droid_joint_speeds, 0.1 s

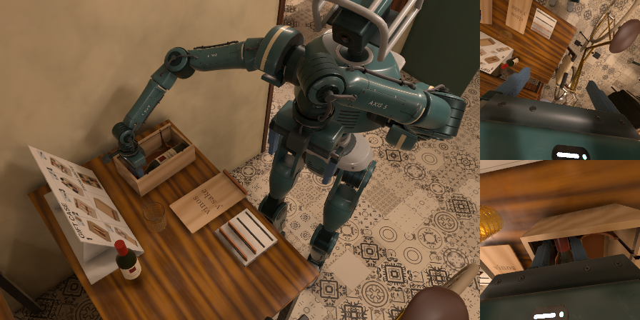R joints 57 64 -93 56 -73 54 -4, 426 -534 814, 4 13 -99, -19 -97 -14, 35. L joints 135 8 -103 48 128 -115 44, 475 78 1420, 0 0 -100, 0 100 0, 110. Torso joints 500. Base. Camera 936 234 2025, -52 -33 -79, -57 82 4

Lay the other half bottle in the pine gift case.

[0.44, 0.46, -0.03, 0.75, -0.52, 0.35, 0.55, 0.68, 0.00, 0.00, 0.00, -0.01, 0.00, 0.00, -0.01, 0.00, 0.000, 0.000, 0.000, 0.00]
